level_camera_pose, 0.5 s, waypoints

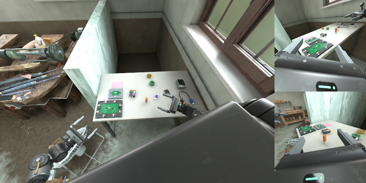R 191 701 417, -90 7 44, 43 -13 89, 110. L -325 692 234, 58 7 81, 73 38 -56, 110. Base. Camera 851, 0 81 59, 100 0 0
R548675354410507544543487589110 L419673309558507581573538444110 B500500500

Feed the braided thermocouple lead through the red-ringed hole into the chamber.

R550677357419513558558494582070 L418673309558507581574538444110
